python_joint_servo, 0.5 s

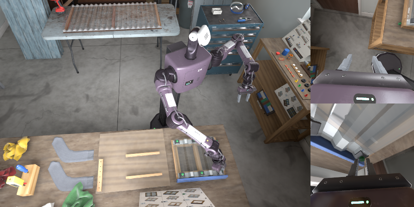R joints 78 15 -104 51 -40 -4 -80, 709 -70 76, 45 23 -87, -45 89 0, 23. L joints 90 111 -95 133 -64 -4 91, 356 388 203, 35 -12 -93, -34 -94 -1, 62. Torso joints 787. Base. Camera 802 -670 1404, -50 28 -82, 46 89 2
right.servo_j([1.361, 0.270, -1.807, 0.897, -0.698, -0.075, -1.403])
right.gripper.move(0.023)
left.servo_j([1.570, 1.935, -1.651, 2.318, -1.125, -0.077, 1.581])
left.gripper.move(0.062)
torso.move(0.787)
base.move(0.000, 0.000, 0.000)

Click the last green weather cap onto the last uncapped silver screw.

right.servo_j([1.427, 0.301, -1.774, 0.998, -0.777, -0.107, -1.354])
right.gripper.move(0.063)
left.servo_j([1.570, 1.936, -1.652, 2.317, -1.125, -0.077, 1.580])
